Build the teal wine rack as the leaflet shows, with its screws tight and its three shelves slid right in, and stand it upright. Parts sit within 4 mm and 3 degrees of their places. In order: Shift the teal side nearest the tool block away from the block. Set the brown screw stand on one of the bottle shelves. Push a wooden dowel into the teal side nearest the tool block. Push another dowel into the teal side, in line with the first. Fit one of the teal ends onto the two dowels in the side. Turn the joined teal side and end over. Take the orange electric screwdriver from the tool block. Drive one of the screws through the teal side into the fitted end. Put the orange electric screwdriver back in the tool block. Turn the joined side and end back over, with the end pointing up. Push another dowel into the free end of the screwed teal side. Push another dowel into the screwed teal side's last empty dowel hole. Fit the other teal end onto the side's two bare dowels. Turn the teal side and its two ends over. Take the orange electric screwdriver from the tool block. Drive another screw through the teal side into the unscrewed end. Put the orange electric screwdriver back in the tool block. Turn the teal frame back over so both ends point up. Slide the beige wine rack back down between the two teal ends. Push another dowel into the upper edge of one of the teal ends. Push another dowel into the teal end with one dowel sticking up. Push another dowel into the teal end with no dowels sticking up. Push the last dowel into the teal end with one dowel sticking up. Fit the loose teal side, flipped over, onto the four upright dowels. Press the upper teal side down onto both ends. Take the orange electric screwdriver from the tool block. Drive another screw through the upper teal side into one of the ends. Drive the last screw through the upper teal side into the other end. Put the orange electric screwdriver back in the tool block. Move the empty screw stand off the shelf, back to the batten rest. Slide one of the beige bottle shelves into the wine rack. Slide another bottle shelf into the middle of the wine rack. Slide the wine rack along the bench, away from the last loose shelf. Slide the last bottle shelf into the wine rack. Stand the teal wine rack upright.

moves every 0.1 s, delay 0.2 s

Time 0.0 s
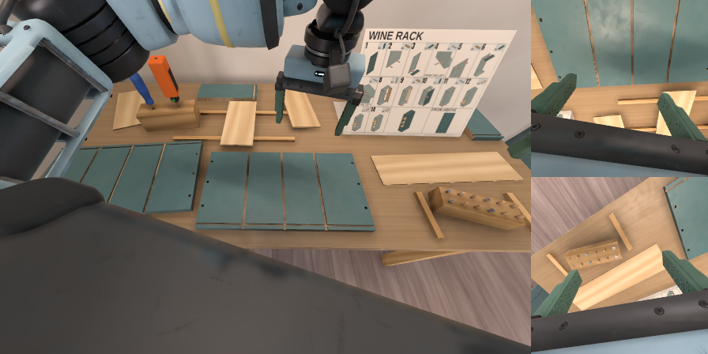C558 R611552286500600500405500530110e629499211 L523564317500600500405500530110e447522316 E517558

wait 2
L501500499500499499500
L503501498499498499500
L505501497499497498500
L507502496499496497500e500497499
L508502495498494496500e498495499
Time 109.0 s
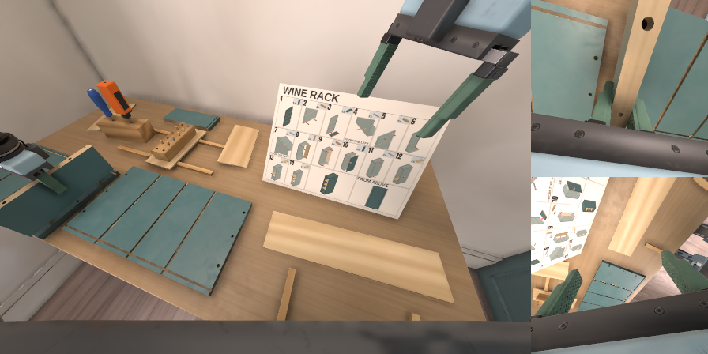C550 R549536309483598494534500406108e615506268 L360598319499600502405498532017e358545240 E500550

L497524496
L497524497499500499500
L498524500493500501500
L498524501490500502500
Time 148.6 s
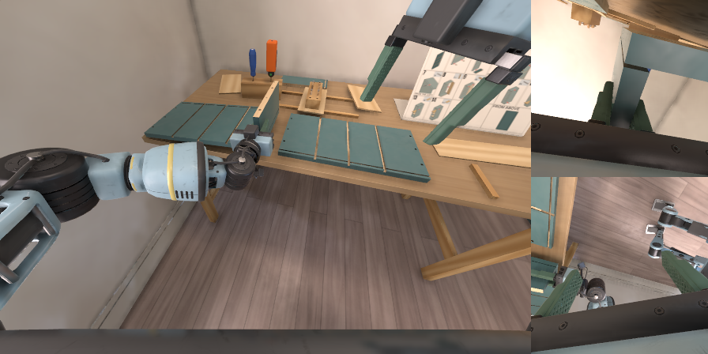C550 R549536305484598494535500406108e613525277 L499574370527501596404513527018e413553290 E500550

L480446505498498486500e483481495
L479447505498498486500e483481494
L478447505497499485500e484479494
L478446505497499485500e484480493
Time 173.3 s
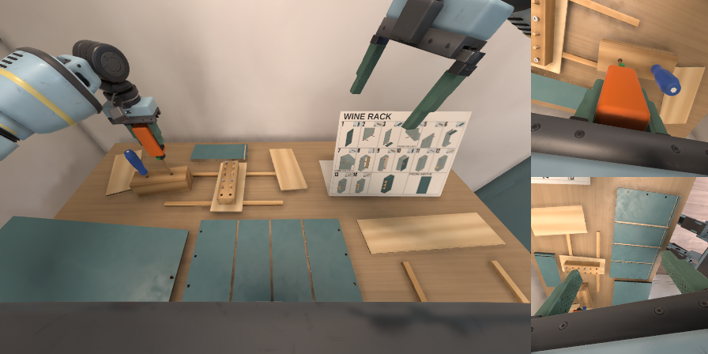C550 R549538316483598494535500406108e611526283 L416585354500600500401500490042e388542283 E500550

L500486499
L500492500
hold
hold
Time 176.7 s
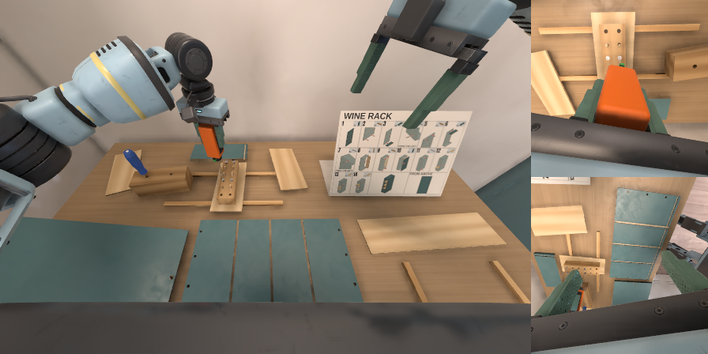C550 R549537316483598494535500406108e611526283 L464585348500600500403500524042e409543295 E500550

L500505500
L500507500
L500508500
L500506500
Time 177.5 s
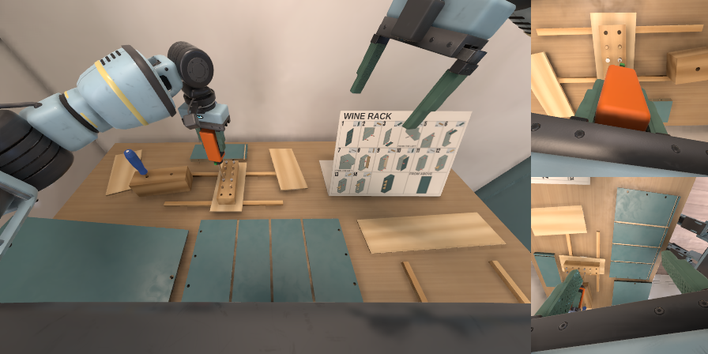C550 R549537316483598494535500406108e611526283 L464588348500600500403500524042e409544295 E500550

hold
hold
L499504501
L499500500e500496500
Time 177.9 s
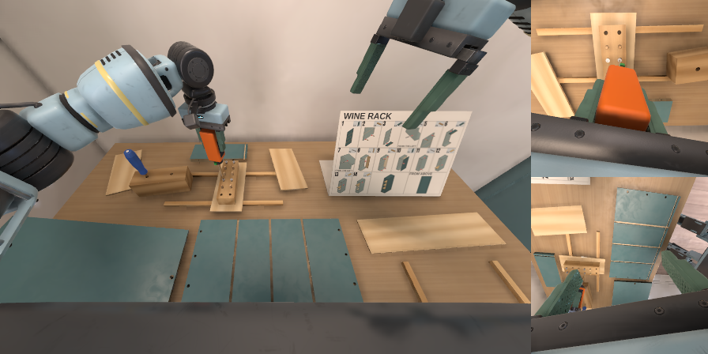C550 R549537316483598494535500406108e611526283 L464588348500600500403500524042e409544295 E500550

L500492500
L500484500
L500476500
L500472500
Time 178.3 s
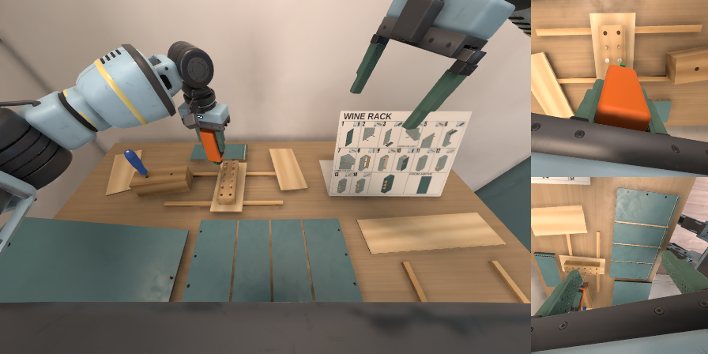C550 R549538316483598494535500406108e611526283 L464586348500600500403500524042e409542295 E500550

L501469500
L501467500
L500472500e503482499
L500481499e502483499
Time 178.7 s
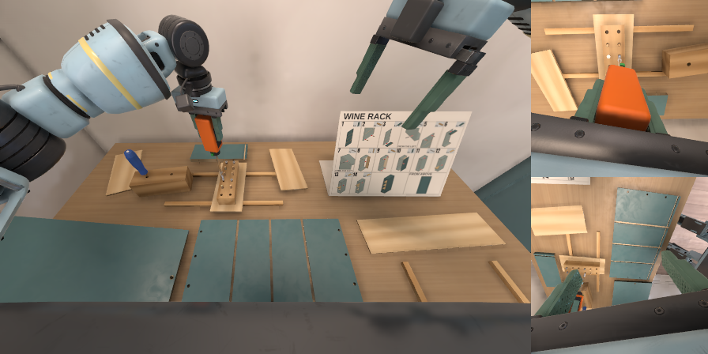C550 R549538316483598494535500406108e611526283 L464575348500600500403500524042e411536295 E500550

L500491499e502491500
L500497500e501496500
hold
hold
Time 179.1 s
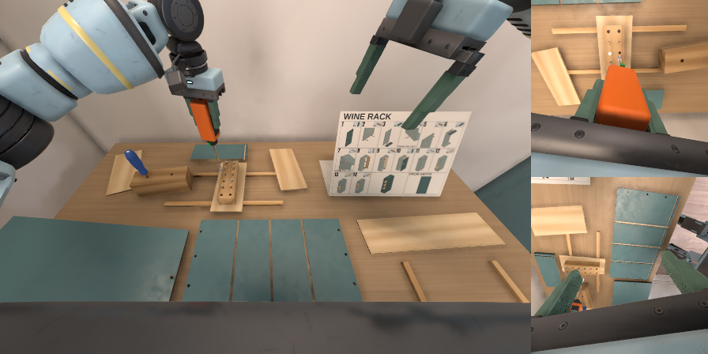C550 R549538317483598494535500406108e611526283 L464568348500600500403500524042e412532295 E500550

B500500501
B497503508
B493509522
B487515538
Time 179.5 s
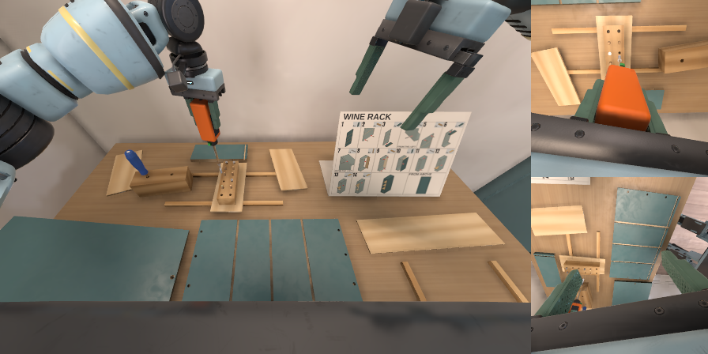C550 R549538317483598494535500406108e610526283 L464569348500600500403500524042e411532294 E500550

B483521552
B479525562
B477527568
B475527571
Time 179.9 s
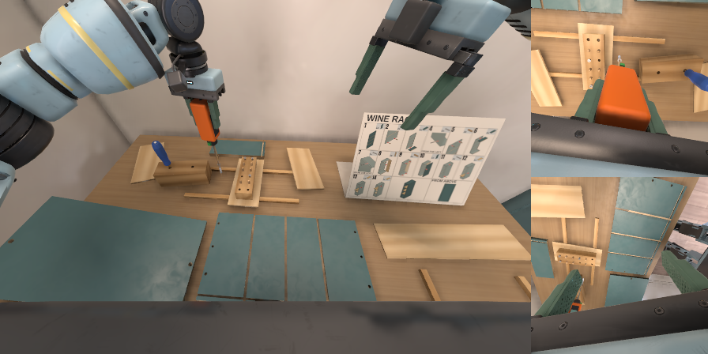C550 R548538317483598494535500406108e607526285 L464569348500600500403500524042e407532291 E500550

B476527571
B478525566
B481522557
B485518545
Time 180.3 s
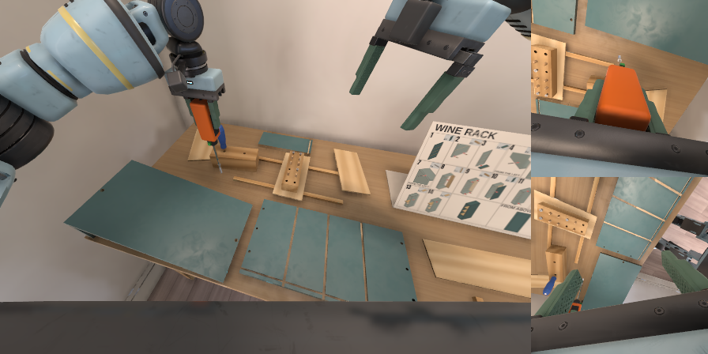C550 R549538317484598494535500406108e608526285 L464569348500600500403500524042e408532292 E500550

B490512531
B495506516
hold
hold
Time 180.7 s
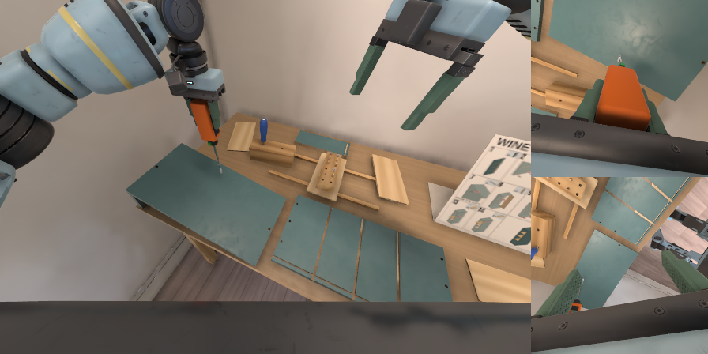C550 R549538317484599494535500406108e611526284 L464569348500600500403500524042e412532295 E500550

hold
hold
hold
hold
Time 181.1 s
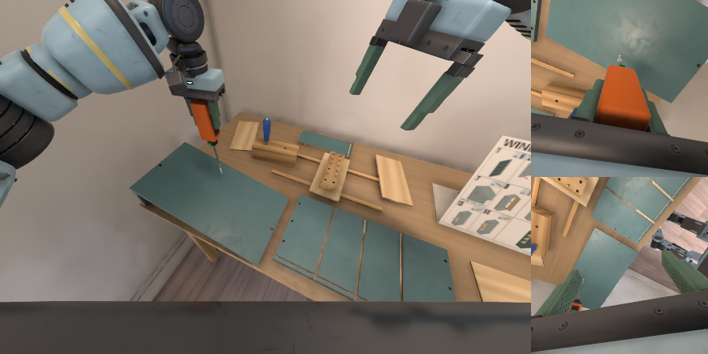C550 R549538317483598494535500406108e611526283 L464569348500600500403500524042e411532295 E500550

hold
L500492500
L499485500e502488499
L495476499500502501500e500479496
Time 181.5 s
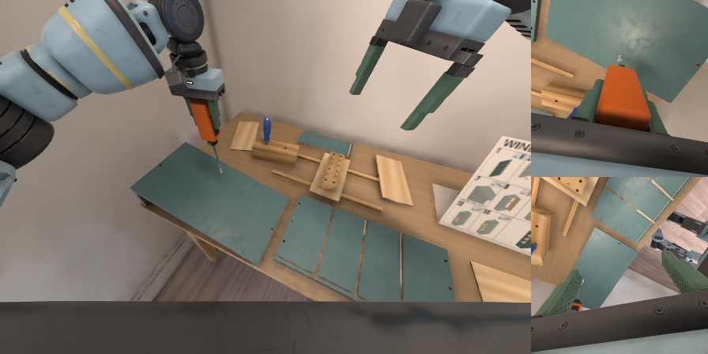C550 R549538317483598494535500406108e611526283 L464568348500600500403500524042e412532295 E500550

L489472499501504502500e497473494
L476477500502509503500e488478490
L463486500502513505500e480485488
L454496499501515507500
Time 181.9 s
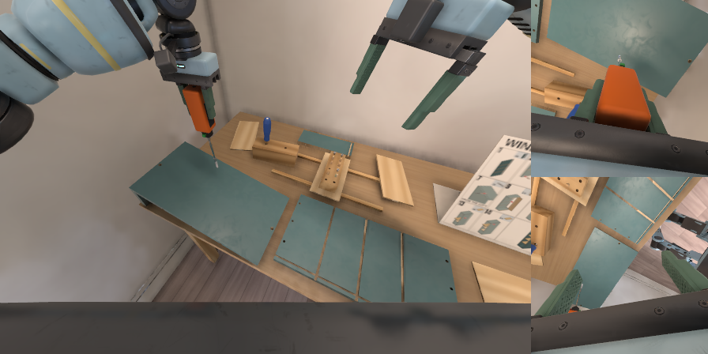C550 R549538316483598494535500406108e611526283 L461558348498600501404498529042e410522292 E500550

L451498500501517507500e474494486
L451497500501517507500e474492484
L452498499501517508500e475495484
L455501499501516508500e477501486
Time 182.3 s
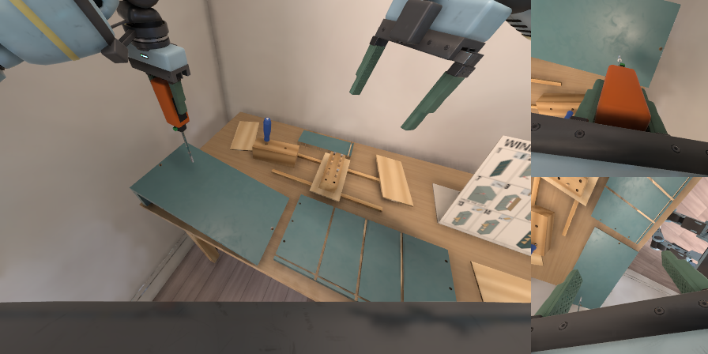C550 R549538316483598494535500406108e611526283 L441557348489599505414488550042e398519286 E500550

L460503500500514507500e481502488
L472504500500509505500e486501490
L486504500500505503500
L495503499
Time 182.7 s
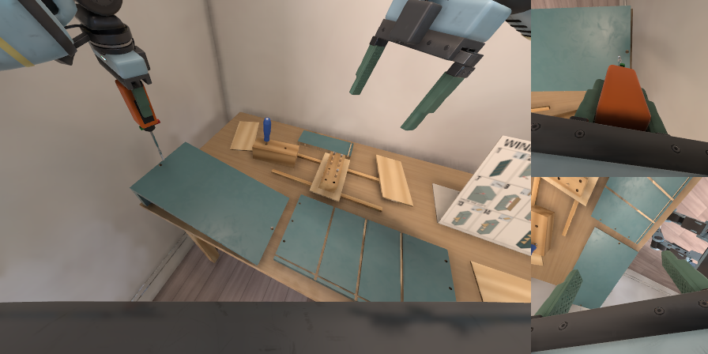C550 R549538317483598494535500406108e611526283 L423558348480598509429480568042e390520281 E500550

hold
hold
hold
L500503502
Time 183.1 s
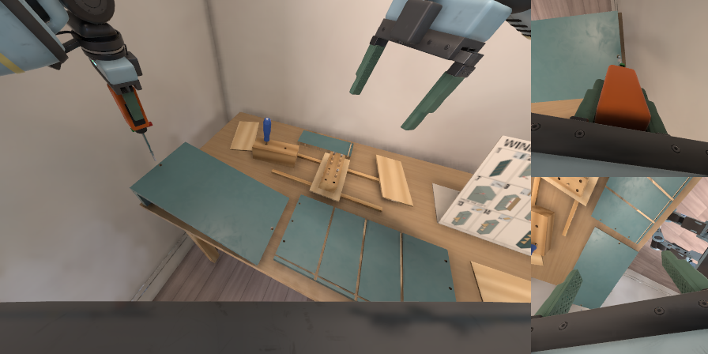C550 R549538317483598494535500406108e611526283 L420559348479597509432479570042e389520280 E500550

L500508503
L500513504
L500514505
L499513504
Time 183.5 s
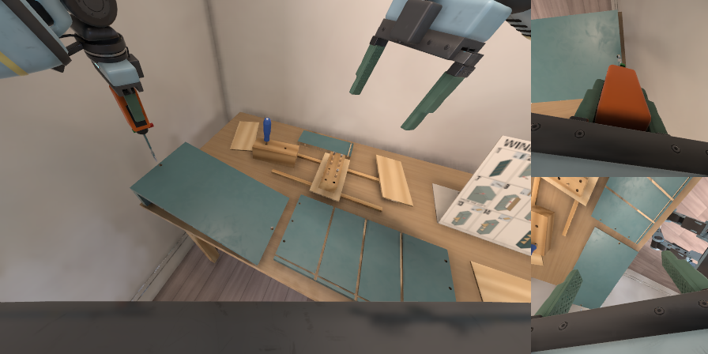C550 R549538317483598494535500406108e611526283 L420562349479597509431479570042e389522281 E500550

L498510502
L498508501
L499508500
L499506500
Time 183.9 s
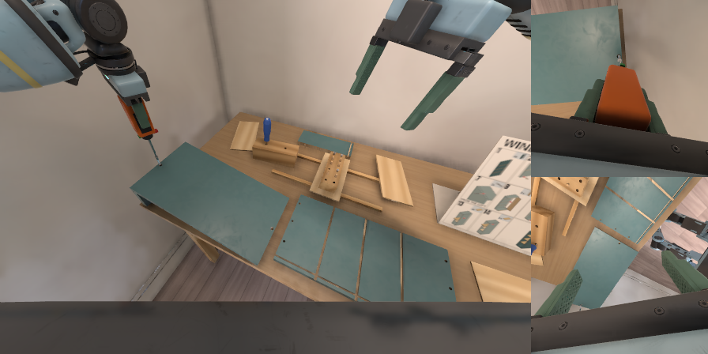C550 R549538317483598494535500406108e611526283 L420567350479597509431479570042e389524281 E500550

L499504500
L500502500
hold
hold
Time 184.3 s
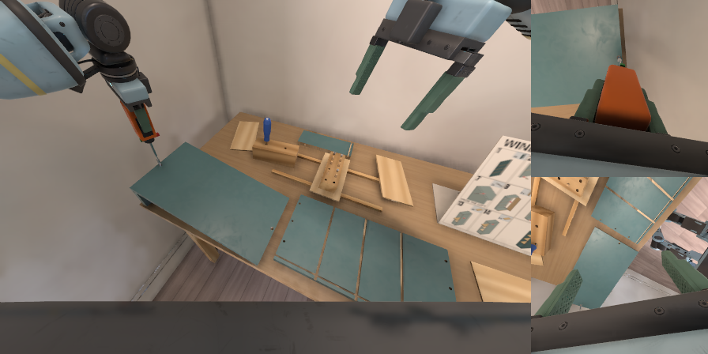C550 R549538317483598494535500406108e611526283 L419570351479597509431479570042e388526281 E500550

hold
hold
L500500500
L499503500
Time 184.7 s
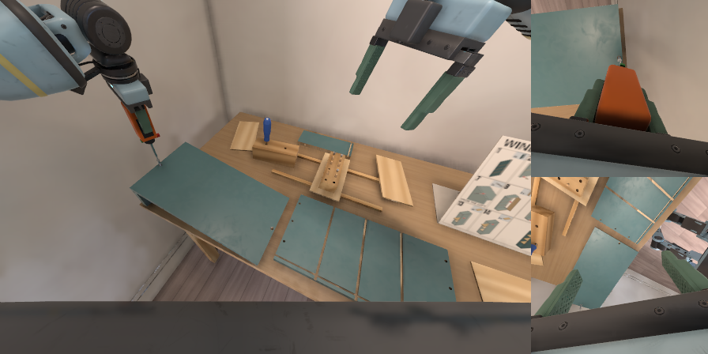C550 R549538317483598494535500406108e611526283 L419570351479597509431479570042e388526281 E500550

L498505500
L498506500
L498506500
L498508501
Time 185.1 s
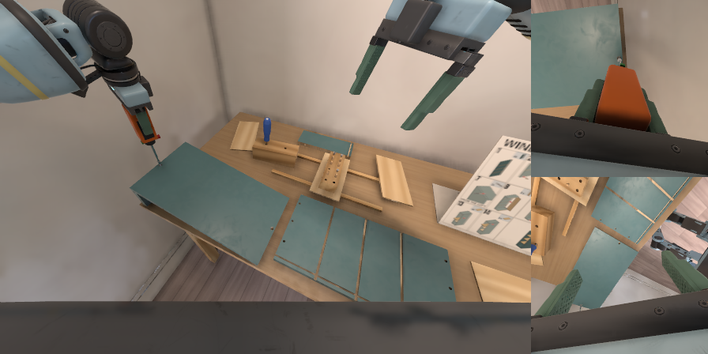C550 R549538317483598494535500406108e611526283 L419572351479597509431479570042e388526281 E500550

hold
hold
hold
L497507501500501500500
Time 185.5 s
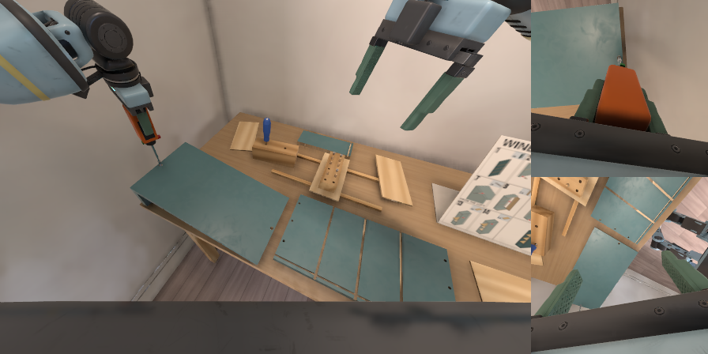C550 R549538317483598494535500406108e611526284 L419572351479597510431478569042e388527282 E500550

hold
hold
L498507501
hold
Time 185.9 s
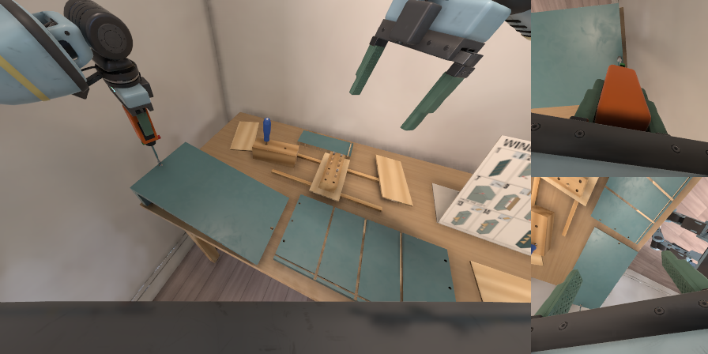C550 R549538317483598494535500406108e611526284 L419572351480597510431479569042e388527282 E500550

hold
L497506501
L497507501
hold
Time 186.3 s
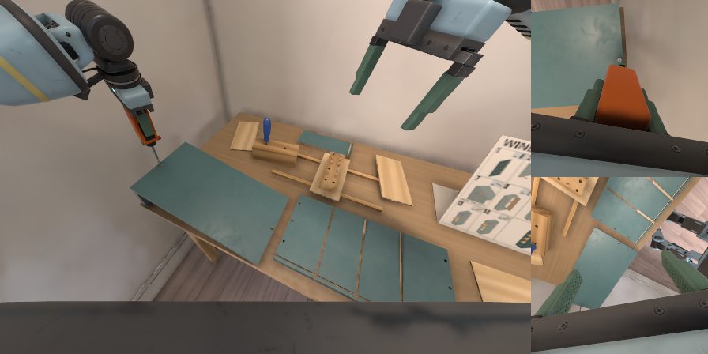C550 R549538317483598494535500406108e611526283 L419573351480597510431479569042e388527282 E500550

hold
L498507501
hold
L497507501
